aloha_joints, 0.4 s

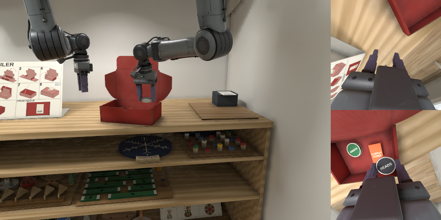R joints -2 14 -34 101 -32 -85 84, 356 -90 112, 16 -5 -99, -28 -96 0, 52. L joints -2 -10 12 101 -57 -101 -17, 392 203 150, 0 0 -100, -88 -48 0, 45. Torso joints 757. Base. Camera -718 -128 324, 97 -4 -24, -4 -100 0
[-0.038, -0.174, 0.210, 1.756, -0.995, -1.766, -0.304, 0.48, -0.026, 0.242, -0.593, 1.760, -0.566, -1.481, 1.470, 0.55, 0.757, 0.000, 0.000, 0.000]

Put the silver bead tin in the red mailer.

[-0.037, -0.175, 0.212, 1.755, -0.995, -1.766, -0.306, 0.48, 0.165, 0.107, -0.814, 1.532, -0.472, -1.479, 1.563, 0.52, 0.757, 0.000, 0.000, 0.000]
